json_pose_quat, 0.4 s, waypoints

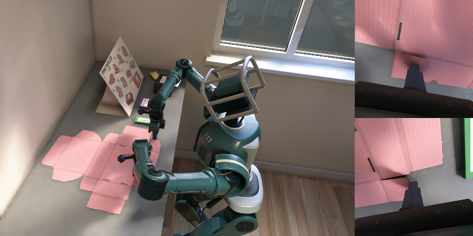R 357 -178 878, 0 1 -100, -9 -100 -1, 0. L 383 83 872, 0 -10 -100, -8 -99 10, 0. Base. Camera 245 1042 2031, 1 -77 -64, -99 -8 9
{"right": {"position": [0.357, -0.178, 0.878], "rotation": [0.003, -0.999, 0.047, -0.001], "gripper": 0.000}, "left": {"position": [0.383, 0.083, 0.872], "rotation": [0.048, 0.998, -0.042, 0.001], "gripper": 0.000}, "base": [0.000, 0.000, 0.000]}

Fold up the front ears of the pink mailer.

{"right": {"position": [0.358, -0.161, 0.903], "rotation": [0.127, -0.991, 0.044, -0.006]}, "left": {"position": [0.382, 0.082, 0.868], "rotation": [0.052, 0.998, -0.043, 0.000]}}
